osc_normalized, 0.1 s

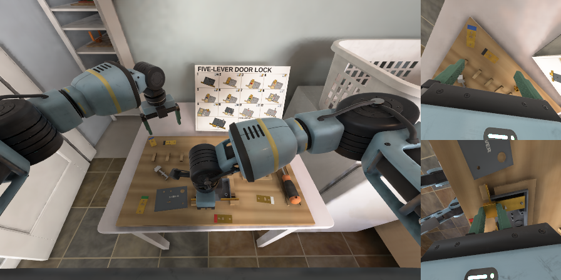R 387 12 784, 0 0 -100, 100 1 0, 25. L 655 185 860, 1 0 -100, 49 -87 0, 110. Base. Head 0 48. Camera 204 0 1276, 67 0 -74, 0 -100 0

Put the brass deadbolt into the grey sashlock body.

[0.000, 0.001, -0.011, 0.000, 0.000, 0.000, 0.73, 0.000, 0.000, 0.000, 0.000, 0.000, 0.000, -1.00, 0.000, 0.000, 0.000, 0.000, 0.000]
